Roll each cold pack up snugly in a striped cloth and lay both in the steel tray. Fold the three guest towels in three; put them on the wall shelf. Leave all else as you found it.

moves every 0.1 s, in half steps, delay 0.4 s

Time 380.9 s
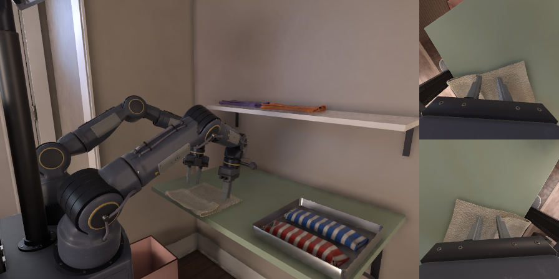C513 R513615497483598487458481411031e491531438 L478615538485598485594519529033e421528516

R511498506502530494500 L511498511505470498500
R511498506502530494503 L511498511503468499500
R509496504502530494500 L511498511503470497500
R511498504501530496500 L511498511505470498500
R512496502501532496500 L511496511505470498500
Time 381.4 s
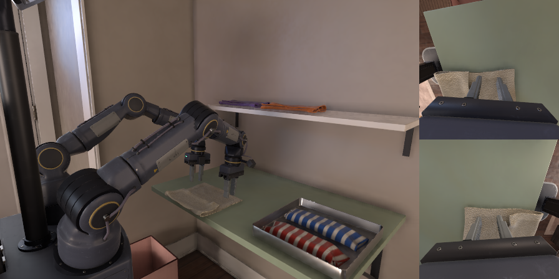C513 R517614500490599493435488425034e489528438 L482614542492599492584511553033e422525514

R512498502501532496504 L511496511505468498500
R512496502502530494500 L509498510505468498503
R511498504502530494505 L510498508505470498500
R512498502502530494500 L509498510505470498500
R509498504502530494500 L509498510505470498500
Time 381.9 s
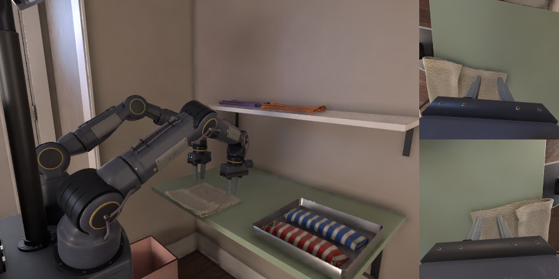C513 R521614501493600497416492446034e489528439 L485614545495600494566508575036e423527513

R509498505502530494500 L509498510505470498500
R509498505500532496500 L509498510505470498500
R509500505501530496500 L510500508503470497500
R509502505501530498500 L511502506503470499500
R507506505501528498500 L508506507502472501500
